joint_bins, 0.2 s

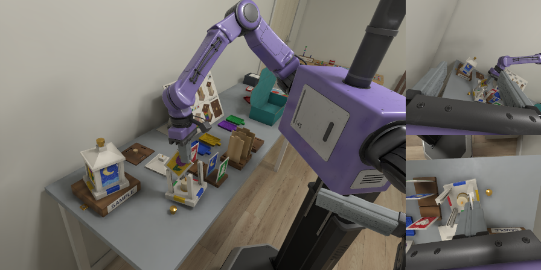R joints 133 11 31 98 -8 -61 87, 477 -87 211, -15 13 -98, 59 80 1, 3. L joints 135 119 72 117 122 70 -47, 426 391 476, 65 -74 -13, -66 -65 38, 94. Torso joints 819. Base. Camera 596 514 694, -22 -82 -53, -97 20 11

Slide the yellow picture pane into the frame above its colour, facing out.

127 129 128 125 129 126 127 0 128 126 126 127 128 126 128 255 128 128 128 128
